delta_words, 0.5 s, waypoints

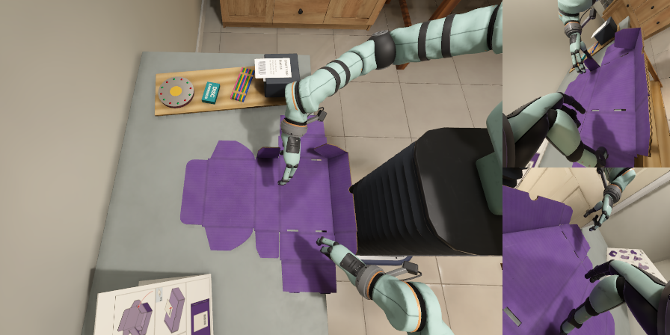R 90 655 234, -23 97 -8, -1 -9 -100, 77, tips 13 -6 104, 18 83 106, 3 86 105. L 198 650 3, -8 100 5, 72 9 -68, 43, tips 13 -1 100, 13 -78 100, 5 -36 62. Base. Camera 1533, 0 94 33, 100 0 0

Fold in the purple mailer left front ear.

R right 60 down 55 near 22 tipaway 5 cw 1 tipright 7 close 6t500500501i500499500m500495500 L right 46 down 31 near 11 tipaway 11 ccw 27 tipleft 18 open 1t499501500i500500500m500499500 B500500500
